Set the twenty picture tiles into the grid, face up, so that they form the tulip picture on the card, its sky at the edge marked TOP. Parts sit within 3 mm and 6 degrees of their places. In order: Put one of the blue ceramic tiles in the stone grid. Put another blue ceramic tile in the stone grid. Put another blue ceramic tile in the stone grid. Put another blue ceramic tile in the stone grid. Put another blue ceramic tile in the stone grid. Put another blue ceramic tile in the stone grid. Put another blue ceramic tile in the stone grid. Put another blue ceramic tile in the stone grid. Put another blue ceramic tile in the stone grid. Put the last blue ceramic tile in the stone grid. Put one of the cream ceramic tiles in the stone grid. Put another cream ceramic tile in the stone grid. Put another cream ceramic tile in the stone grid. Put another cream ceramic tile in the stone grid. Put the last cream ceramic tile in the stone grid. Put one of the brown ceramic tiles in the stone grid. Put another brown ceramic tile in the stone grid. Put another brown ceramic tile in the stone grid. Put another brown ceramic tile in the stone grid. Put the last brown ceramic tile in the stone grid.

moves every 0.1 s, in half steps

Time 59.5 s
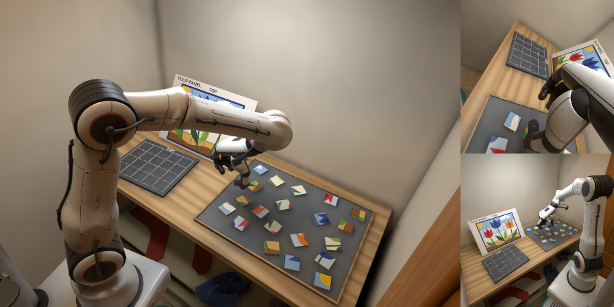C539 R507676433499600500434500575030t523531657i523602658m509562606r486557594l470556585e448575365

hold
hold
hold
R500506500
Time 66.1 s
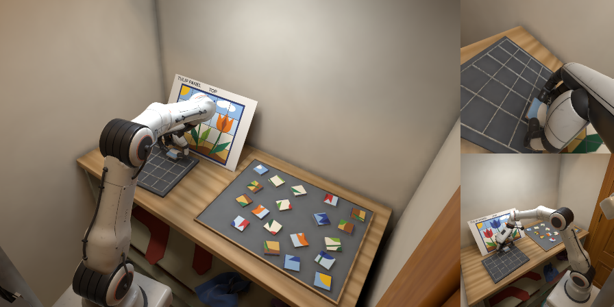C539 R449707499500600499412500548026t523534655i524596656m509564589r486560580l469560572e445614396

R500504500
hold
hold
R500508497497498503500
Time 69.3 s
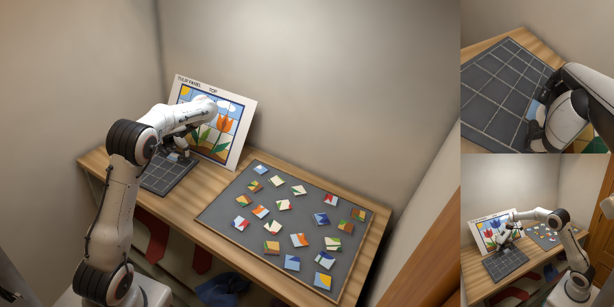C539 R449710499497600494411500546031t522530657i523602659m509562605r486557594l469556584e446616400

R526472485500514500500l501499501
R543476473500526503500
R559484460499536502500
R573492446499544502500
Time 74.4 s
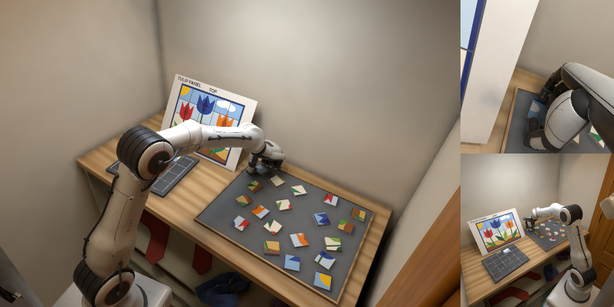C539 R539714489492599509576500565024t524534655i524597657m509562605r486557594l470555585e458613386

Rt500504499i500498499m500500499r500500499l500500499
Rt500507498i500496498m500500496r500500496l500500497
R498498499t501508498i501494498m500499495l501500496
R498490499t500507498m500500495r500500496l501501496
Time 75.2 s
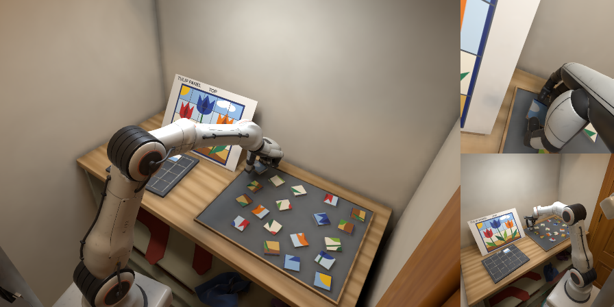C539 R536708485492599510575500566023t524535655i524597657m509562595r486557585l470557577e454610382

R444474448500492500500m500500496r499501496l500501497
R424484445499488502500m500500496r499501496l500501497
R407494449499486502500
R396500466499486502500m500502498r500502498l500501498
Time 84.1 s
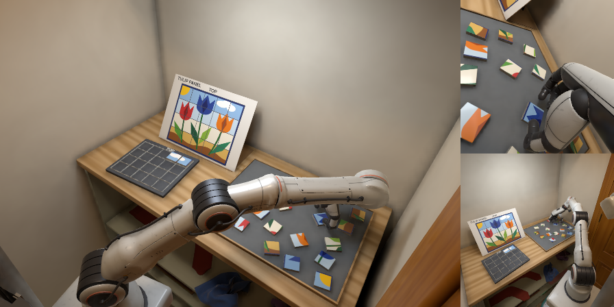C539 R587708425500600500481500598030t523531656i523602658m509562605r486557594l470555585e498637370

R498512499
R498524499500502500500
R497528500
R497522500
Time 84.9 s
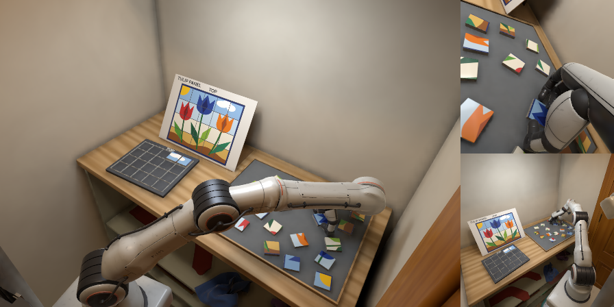C539 R587714425500600500482500598030t523531656i523602658m509562605r486557594l470555585e498637370

hold
Rt501503498i501498498
Rt501505498i501495498
hold
Ri500495500
Rt501505500i501495500
Rt500502500i500499500
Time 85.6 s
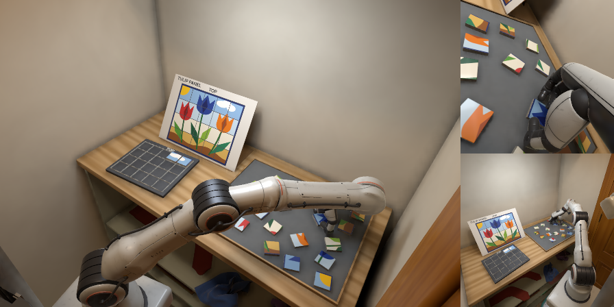C539 R587714425500600500482500598024t524535655i524597657m509562605r486557594l470555585e498637370

Rt500505499i500497499m500500498r500500498l500501498
Rt500507497i500495497m500499495r500500496l501501496
Ri501494497r500500496
R498494499m500500495r500500496l501501496
R496484502i501493498m500500495r500500496l501501496
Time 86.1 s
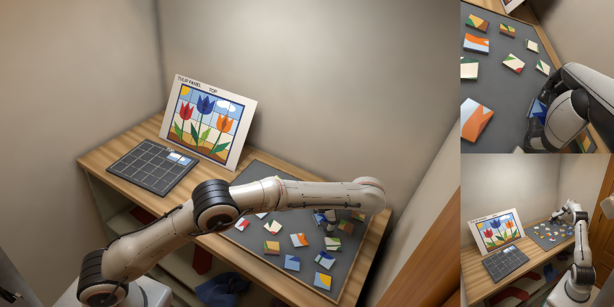C539 R587713424500600500482500598023t524535655i524598656m509561600r486557589l470556581e498637370

R486474507500504500500r500501496
R476470514500510500500m500500496r500501496l500501497
R458468522500518500500m500500496r500501496l500501497
R442472532500524500500
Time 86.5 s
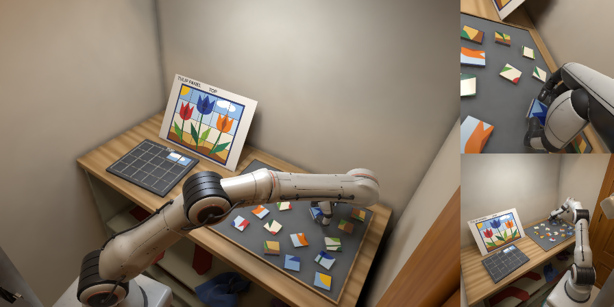C539 R582707427499600500490500599023t524535655i524598657m509561594r486558584l470558576e491629370

R427480541501530498500m500501496r500501496l500501497
R418490546501536498500
R411496548500538500500
R411498548500538500500m500502498r499502499l500501499
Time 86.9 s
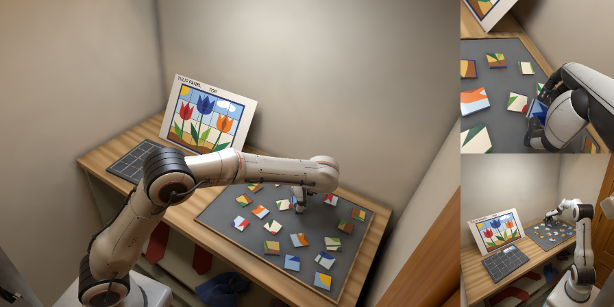C539 R564704437499600500516500599024t524535655i524598657m509562590r486559580l469559573e471613369

R412500549501538498500
R412500549501536498500
R414500548500536500500
R418500546500534500500
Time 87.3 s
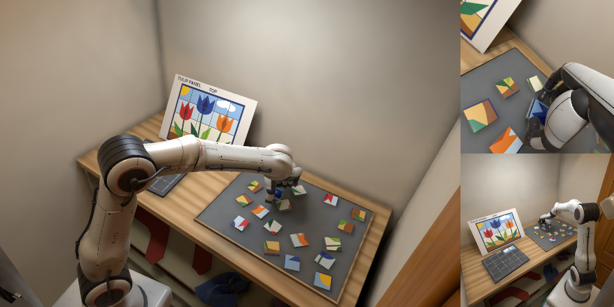C539 R545704448500600500544500590024t524535655i524598657m509564589r486560580l469560573e451605367

R426500542501530498500
R435500537500526500500
R441500534500524500500
R441500534500526500500
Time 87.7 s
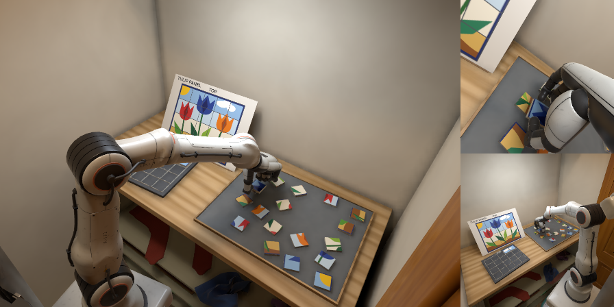C539 R530704456500600500563500578024t524535655i524598657m509564589r486560580l469560573e440603364

R445500532502524501500
R445500532500524503500
R442502532499524502500
R439502536500526500500
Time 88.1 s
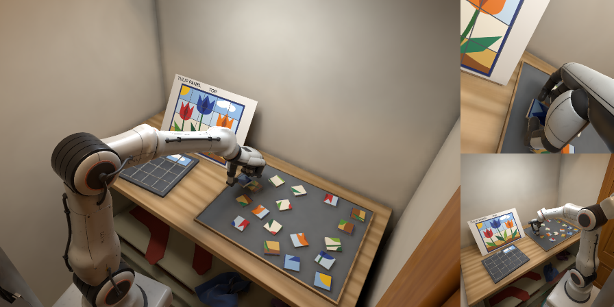C539 R518704463500600500576500565024t524535655i524598657m509564589r485560580l469560573e435602363

R439502536500528500500
R431502539499530502500
R419502547500534503500
R414502551500538500500
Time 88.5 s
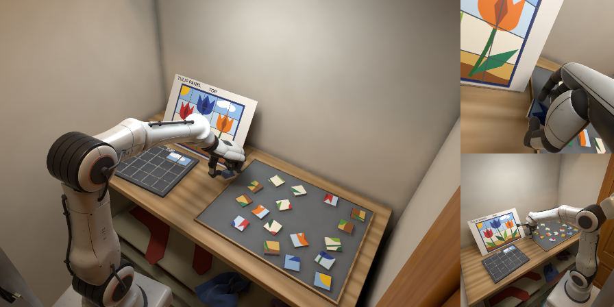C539 R502704472500600500589500545024t524535655i524598657m509564589r485560580l469560573e434602365

R412502549499538502500
R412502549499538502500
R414504551499538502500
R414504551499536504500
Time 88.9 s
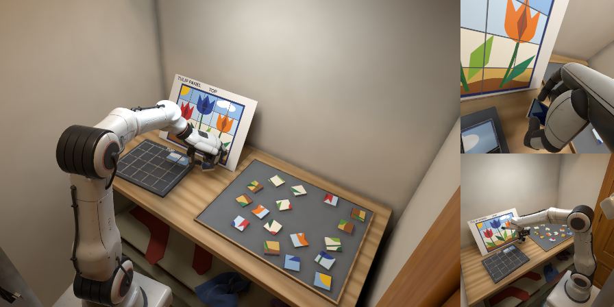C539 R483704483502600501599498517024t524535655i524598657m509564589r485560580l469560573e432604376

R414506548499536504500
R411504548499538504500
R414506548497538503500
R412506549497538503500
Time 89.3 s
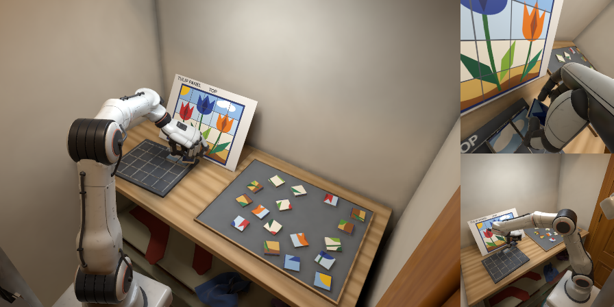C539 R464704494502600501599498488024t524535655i524598657m509564589r485560580l469560573e429610393

R412506549499536504500
R418504546499534504500
R426506542499532504500
R439514533499526504500
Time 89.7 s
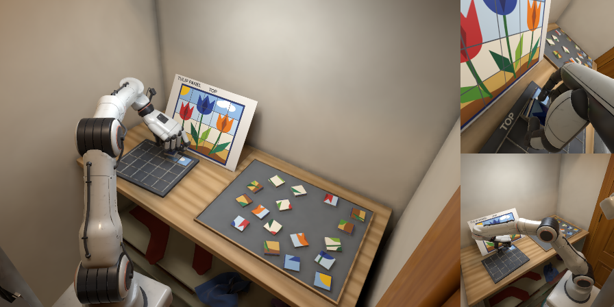C539 R448704503502600501594498465024t524535655i524598657m509564589r485560580l469560573e423621410

R455518523499520504500
R472518515499512504500
R485516508499506504500
R495510503
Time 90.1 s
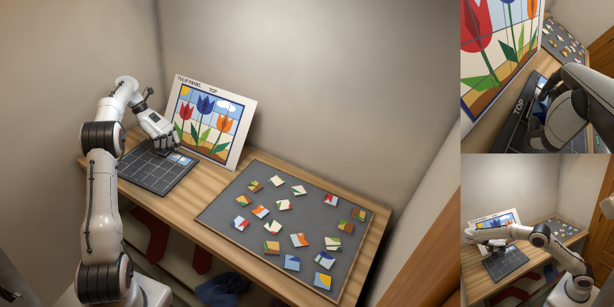C539 R439707508501600500588499452024t524535655i524598657m509564589r485560580l469560573e420628418

hold
hold
hold
hold
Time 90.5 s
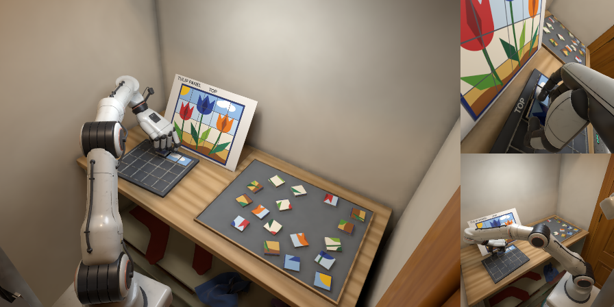C539 R439707508500600500588500452024t524535655i524598657m509564589r485560580l469560573e420629418

hold
R503502497
hold
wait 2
R503504500
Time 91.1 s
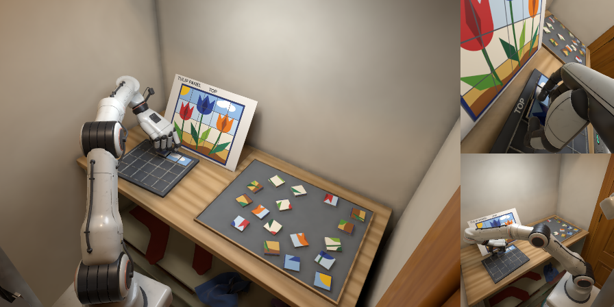C539 R439708508500600500588500452024t524535655i524598657m509564589r485560580l469560573e420628418

R504510501499502502500
R503512500
R500512500
R500508500
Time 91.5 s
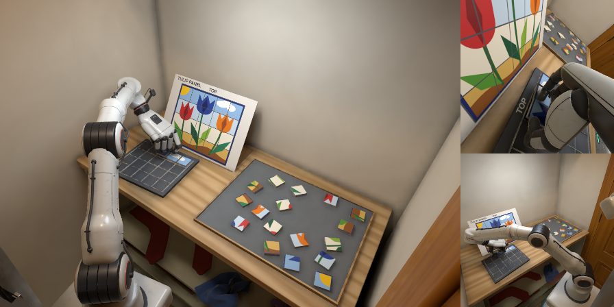C539 R440710508499600499587500451024t524535655i524598657m509564589r485560580l469560573e421630419

R501508498
hold
hold
Rt500506499i501495499r500501499
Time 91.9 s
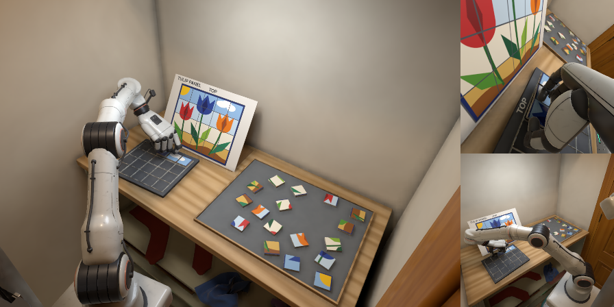C539 R440710508500600499587500451025t523535655i524597656m509564589r486560580l469560573e420630419

Rt500502500i500498500
Rt500499500i500501500r500499500
Ri500502500r500499500
Rt500498499i500503500
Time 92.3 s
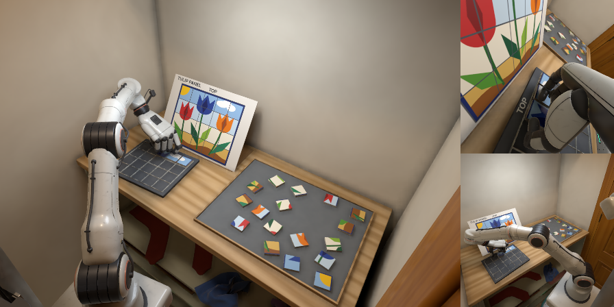C539 R440710508500600499587500451026t523534655i524597655m509564589r486560580l469560572e420630419

Rt500497500
Ri500503501
Ri499503501
R501504498i499504502
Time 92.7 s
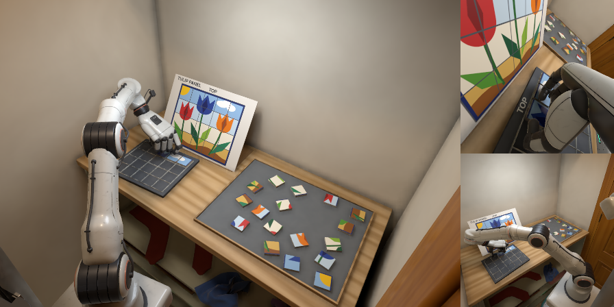C539 R440710508500600499587500451029t523531655i524599655m509564589r486560580l469560572e420630419

Rm500499503r500500502l500499502
Ri500501500m500499508r500499505l500500504
Ri500499500m500499508l501497506
Rt500501500i500499500m500499506r500500504l501497504
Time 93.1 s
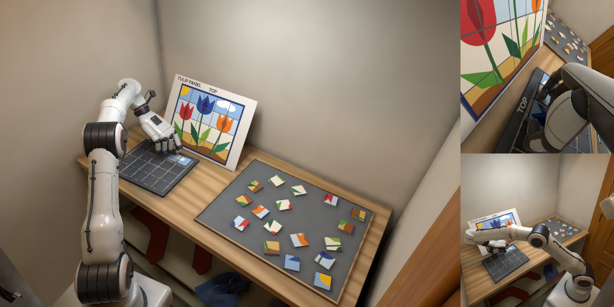C539 R440711508499600499587500451030t523531655i523601656m509563596r486559584l469559576e420630419

R501500498t499499502i499501502m500499503r500499503l501498503
R501492498r500500503
R503484497r500499502
R510476488500496500500m500500502r500500503l501500502
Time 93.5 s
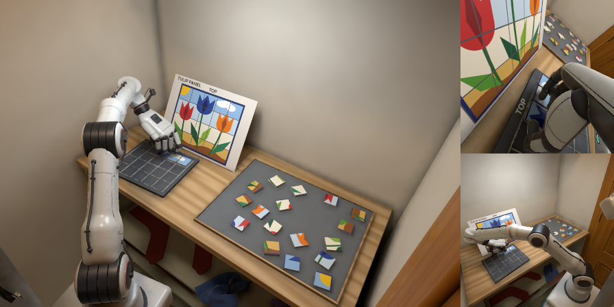C539 R440708508499600499588500452031t523530657i523602658m509562599r486558588l469556580e421629419

R519472477501490498500m500500504r500500503
R532480461501484498500t500501500m500500505r500500503l501499503
R546490447501480498500m500500504r500500503l500500502
R560498433503474500500l500500502
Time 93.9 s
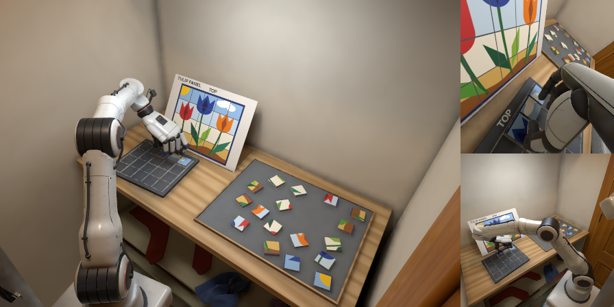C539 R449704499500600500593500464030t523531657i523602658m509562604r486558592l470556583e423619408

R568498421503468500500m500500502r500499502l500500502
R572500417501468498500
R570500418501468498500r500499501
R572500417503468497500
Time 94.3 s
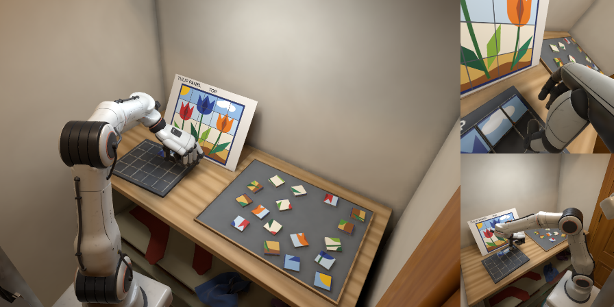C539 R462705484499600502599501486030t523531657i523602658m509562606r486557593l469556584e428606384

R573498415503468497500
R572500419501468498500
R572500419503468497500
R573500418503468497500
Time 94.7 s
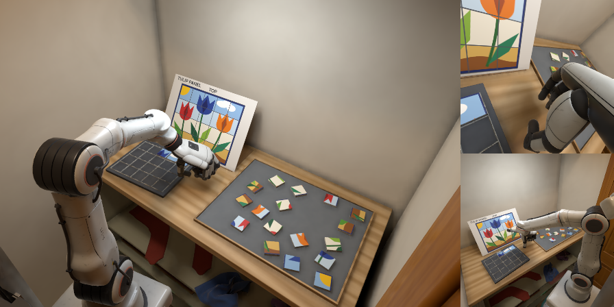C539 R480705464498600504599501515030t523531657i523602658m509562606r486557594l469556585e429601360

R573498418503468497500
R575500416501468498500
R572500419501468498500
R563500430503472497500
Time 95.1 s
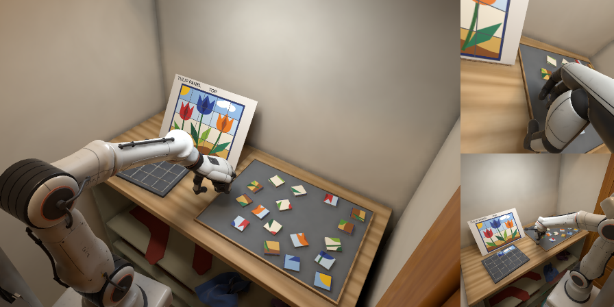C539 R495705447496600505592501539030t523531657i523602658m509562606r486557594l469556585e422602343

R555498439501478496500
R550500446500480497500
R544500450500482500500
R542500452501484498500
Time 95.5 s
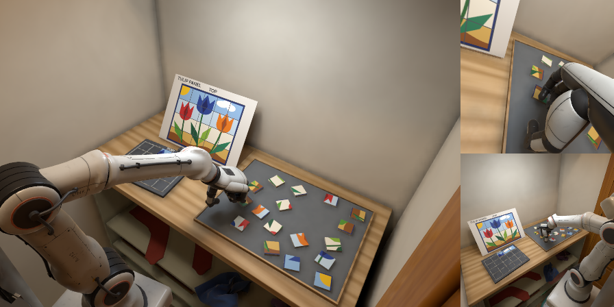C539 R506704435495600506584501553030t523531657i523602658m509562606r486557594l469556585e416603341

R543500455500484497500
R541502456498482499500
R540502455500482500500
R540502455500482500500
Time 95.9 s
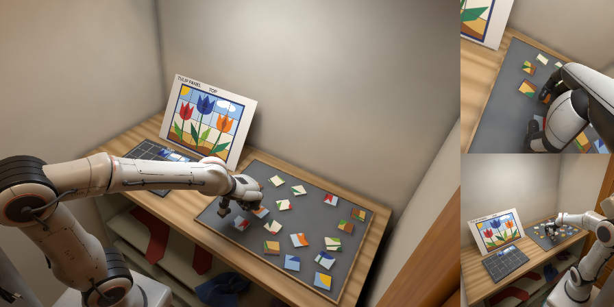C539 R513704427495600506577501563030t523531657i523602658m509562606r486557594l469556585e414603345

R541504454500482500500
R546504450500480500500
R553502442501476498500
R557502438500474500500
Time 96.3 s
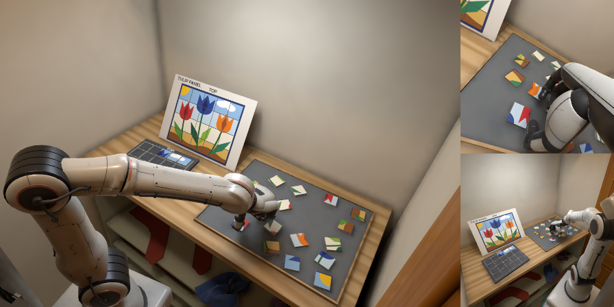C539 R525704414493600506564499577030t523531657i523602658m509562606r486557594l469556585e420602351

R563502430499472502500
R569504422500468503500
R572504419500466503500
R572504419499466502500
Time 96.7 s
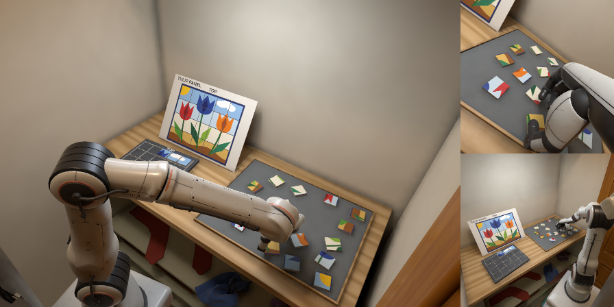C539 R540704397491599506544499590030t523531657i523602658m509562606r486557594l469556585e438602355

R567506426497470503500
R560510433497474503500
R546514447497478503500
R533516463499484502500
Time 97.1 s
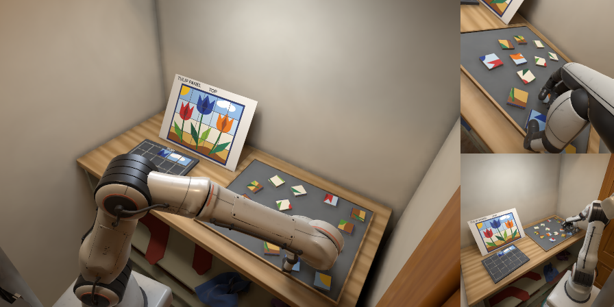C539 R552706384488599504526499597030t523531657i523602658m509562606r486557594l469556585e458606353

R521516478497490500500
R510514488497494500500
hold
hold
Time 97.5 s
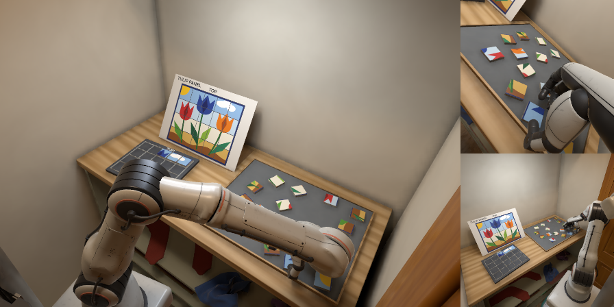C539 R555708382488599503522500597030t523531657i523602658m509562606r486557594l469556585e463608352

hold
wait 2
R499504502
hold
R497502500
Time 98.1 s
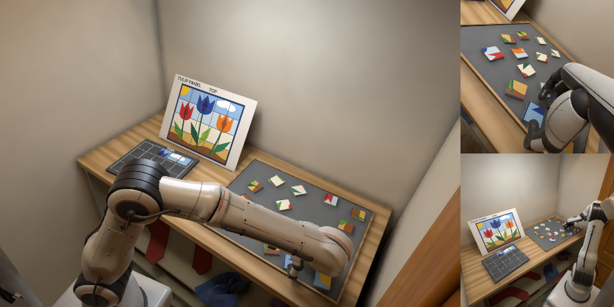C539 R555708382488599503522500597030t523531657i523602658m509562606r486557594l469556585e463608352

hold
hold
R499514502
R496524505
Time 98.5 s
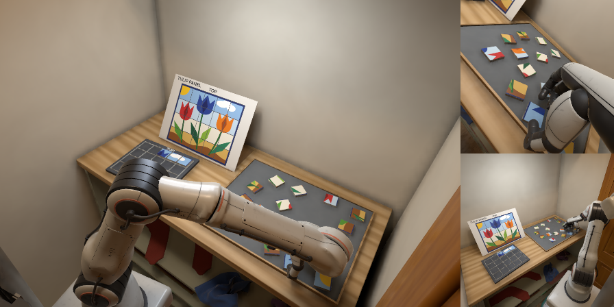C539 R554709382488599503522500597030t523531657i523602658m509562606r486557594l469556585e463608352

R496526505
R499520502
R500516500
R500510500
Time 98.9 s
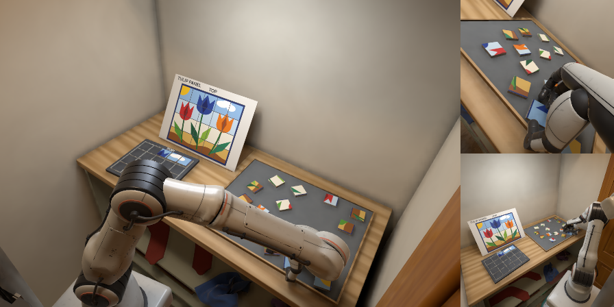C539 R554713382488599503522500597030t523531657i523602658m509562606r486557594l469556585e465609352

hold
R498502499
hold
hold
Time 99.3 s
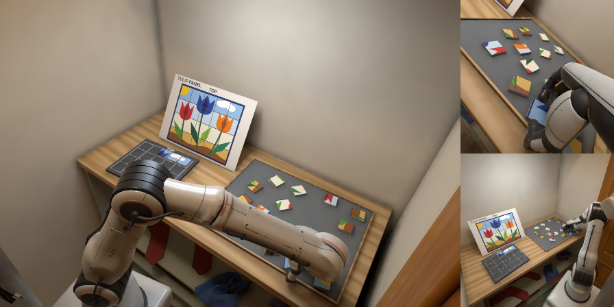C539 R554714382488599503522500597030t523531657i523602658m509562606r486557594l469556585e465609352

R499502502t501503498i501497498
Rt501505498i501495498
hold
Ri501495500
Rt500498500i501495500
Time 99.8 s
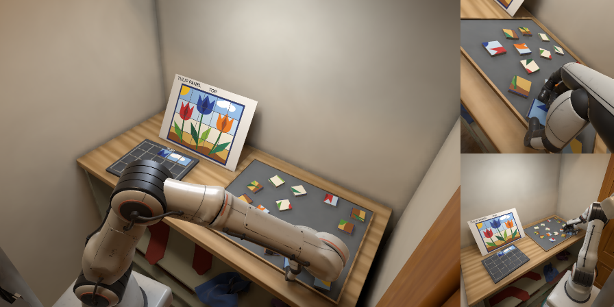C539 R554714382488599503522500597024t523535655i524598657m509562606r486557594l469556585e465609352

Rt500498501i500499500
Rt500501500i500498498m500500497r500501498l501500498
Rt500503500m500499495r500500496l501500496
Rt501505498i501495499r500500496
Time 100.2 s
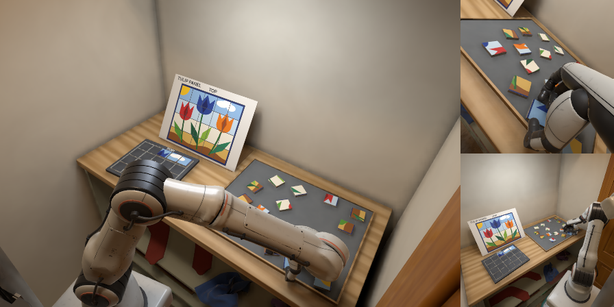C539 R554714382488599503522500597024t523533656i524596656m509562603r486557592l470556583e465609352

R500494500t501506498i501494499m500500495r500500496l500501496
R499484502m500500495r500500496l501501497
R490474510500504500500t500507498i501493498r500500496l501501497
R479470522500510500500m500500496r500501496l500501497
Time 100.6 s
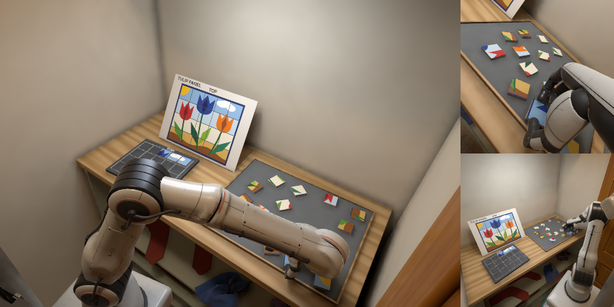C539 R553710383488599503524500597024t524534655i524596657m509561597r486557586l470557578e462608352

R465472536500514500500i501492497m500500496r499501496l500501497
R451476550500520500500
R438484565500526500500m500501496r499501497l500501497
R429492573500528500500
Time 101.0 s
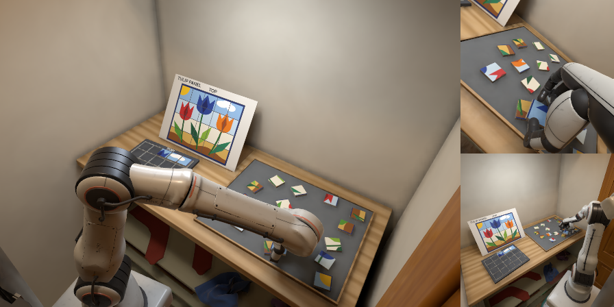C539 R545705392488599504536500593024t524534656i524596657m509561593r486558583l470558575e447603355

R426496577501530498500
R426498577501530498500m500502498r500502498l500501499
R426500577503530500500
R425502578503530500500
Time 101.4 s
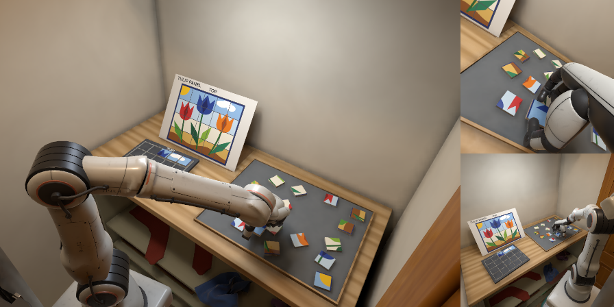C539 R529704409489599506556501583025t524534656i524596657m509563589r486559580l469559573e426601354

R433500569501528498500
R443500559501524498500
R447500555503520500500
R452502549502518501500
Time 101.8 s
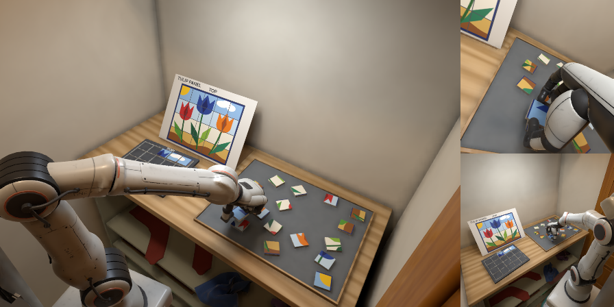C539 R515705423492599508572500570025t524534656i524596657m509564589r486560580l469560573e414603347

R456500544502518501500
R457500545502518501500
R459500544502516501500
R459502544502516501500
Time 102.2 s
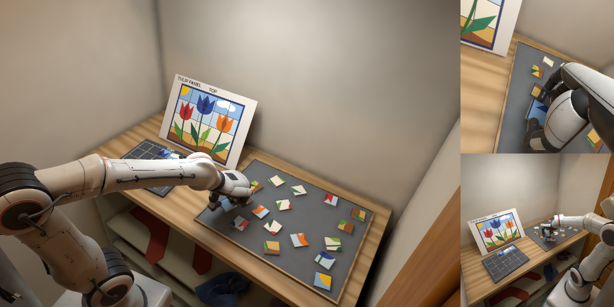C539 R504704434493599509581501558025t524534656i524596657m509564589r486560580l469560573e413604341

R459502544503516500500
R457500545502516501500
R455500548502520501500
R451502553502522501500
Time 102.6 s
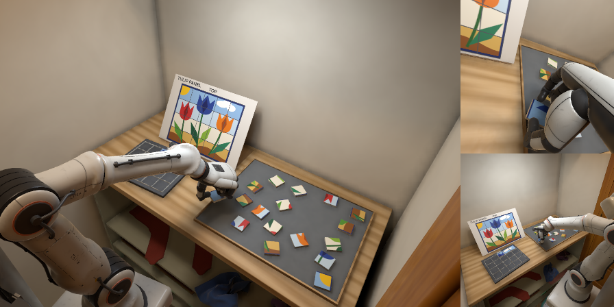C539 R495704444494599511589500546025t524534656i524596657m509564589r486560580l469560573e417603338

R447502558502522501500
R438502565500526503500
R430502575500528503500
R427504579499530502500
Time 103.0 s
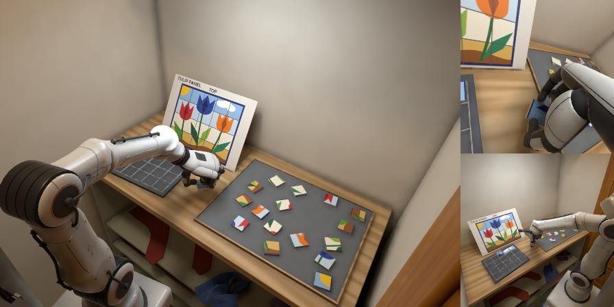C539 R483704456496599512595500530025t524534656i524596657m509564589r486560580l469560573e425602345

R425504578500530503500
R425504578500530503500
R425504578500530503500
R427506579500530503500
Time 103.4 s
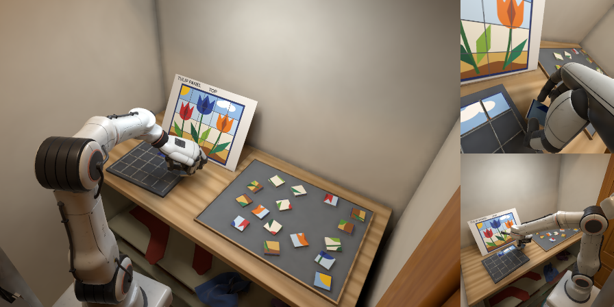C539 R465704475501599513600499504025t524534656i524596657m509564589r486560580l469560573e428602365

R428504578499530504500
R425504578499530504500
R425504578499530504500
R429504576500528503500
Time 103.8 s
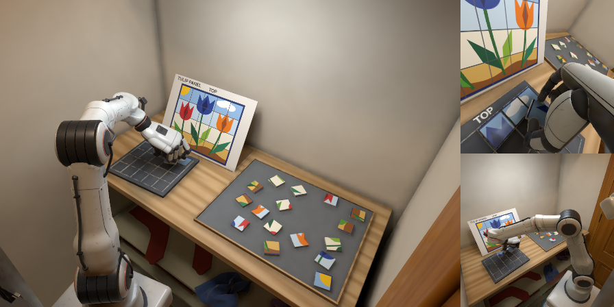C539 R449704493504599512598499480025t524534656i524596657m509564589r486560580l469560573e424608389

R431504578500528503500
R433506572502528504500
R442508564502526504500
R454510553500520503500
